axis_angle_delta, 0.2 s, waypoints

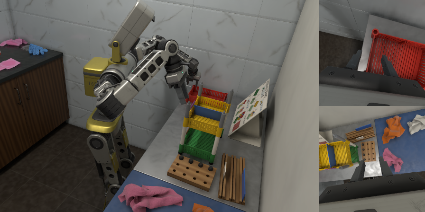R 407 -330 442, 42 -7 -91, -17 -99 0, 40. L 455 513 105, 10 41 -91, 97 -23 0, 56. Base. Camera 399 -1223 936, -8 85 -52, 98 15 9

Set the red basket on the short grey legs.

right position: 0.0 0.0 0.0
left position: 0.0 0.1 -0.8; rotation: -0.24 0.14 -0.96 0.1
base: 0.0 0.0 0.0
